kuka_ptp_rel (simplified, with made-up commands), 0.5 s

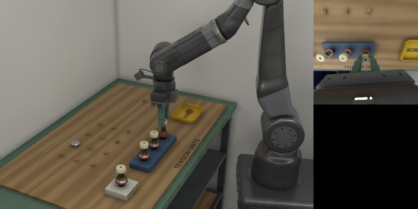R joints 1 19 104 0 56 -168, 427 -70 99, 0 0 -100, -22 -98 0, 24. Torso joints 411. Camera 285 1140 780, 12 -88 -46, -99 -14 0

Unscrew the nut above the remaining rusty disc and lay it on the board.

PTP_REL {A1 -0.96, A2 4.30, A3 -8.44, A4 0.00, A5 4.14, A6 0.97}
GRIP(13.3)
